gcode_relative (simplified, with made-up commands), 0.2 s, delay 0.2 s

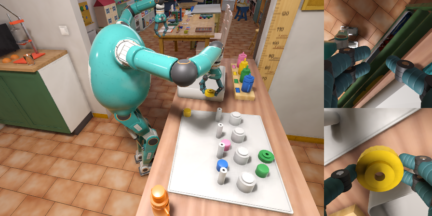R 403 -345 948, 1 0 -100, -56 83 0, 47, tips 0 -31 144, 12 32 146, -12 32 146. L 334 330 1097, -1 -1 -100, 100 8 -1, 19, tips 0 19 145, 12 -17 147, -12 -17 147. Base. Camera -47 -1053 1475, 19 77 -61, 96 -28 -6

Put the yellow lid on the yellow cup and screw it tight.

T1 G91 G1 X0.0 Y0.0 Z0.0 A0.0 B0.0 C0.0 S32.0
T2 G91 G1 X0.0 Y0.0 Z0.0 A0.0 B0.0 C0.0 S18.4
M100 (base) 3.0 5.9 1.2
